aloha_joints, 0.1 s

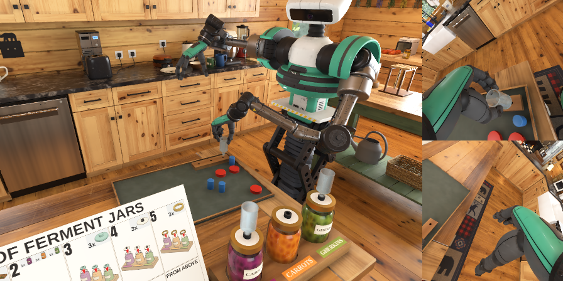R joints 93 64 -72 121 -110 89 -122, 432 -214 1271, -1 0 -100, 100 -7 0, 96, tips 15 -12 123, 21 106 124, 4 106 125, -13 107 122, -28 104 102. L joints 33 18 -46 103 52 -77 -20, 384 -50 1033, -1 -1 -100, -28 96 0, 29, tips 16 -23 124, 24 -67 125, 7 -67 126, -9 -40 61, -21 -40 55. Torso joints 420. Base. Camera 966 781 1547, -47 -75 -46, -85 53 1
[0.577, 0.318, -0.796, 1.806, 0.908, -1.352, -0.343, 0.30, 0.016, -0.023, 0.124, 0.024, -0.067, 0.125, 0.007, -0.067, 0.126, -0.009, -0.040, 0.061, -0.021, -0.040, 0.055, 1.619, 1.125, -1.265, 2.115, -1.921, 1.545, -2.122, 1.00, 0.015, -0.012, 0.123, 0.021, 0.106, 0.124, 0.004, 0.106, 0.125, -0.013, 0.107, 0.122, -0.028, 0.104, 0.102, 0.420, 0.000, 0.000, 0.000]

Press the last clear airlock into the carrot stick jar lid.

[0.569, 0.374, -0.731, 1.898, 0.876, -1.395, -0.209, 0.14, 0.017, -0.042, 0.119, 0.023, -0.059, 0.123, 0.006, -0.057, 0.122, -0.009, -0.040, 0.059, -0.021, -0.040, 0.053, 1.620, 1.123, -1.265, 2.116, -1.921, 1.546, -2.120, 1.00, 0.015, -0.012, 0.123, 0.021, 0.106, 0.124, 0.004, 0.106, 0.125, -0.013, 0.107, 0.122, -0.028, 0.104, 0.102, 0.420, 0.000, 0.000, 0.000]
